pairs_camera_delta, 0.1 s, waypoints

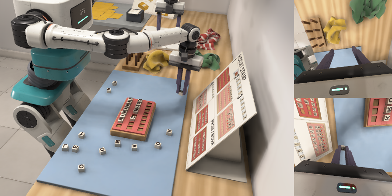R 149 -31 1153, -5 83 55, -92 -26 31, 17. L 99 -301 1310, -5 83 55, 98 16 -15, 77. Base. Camera 664, 5 -84 -55

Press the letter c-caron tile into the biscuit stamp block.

R: position x=-21 y=-12 z=-23 rotation rx=+0.1 ry=+0.4 rz=+0.6 grip=-17 | L: position x=+0 y=+0 z=+0 rotation rx=+0.0 ry=-0.2 rz=-0.2 grip=+1 | base forward=+1 left=+0 turn_left=+0.0
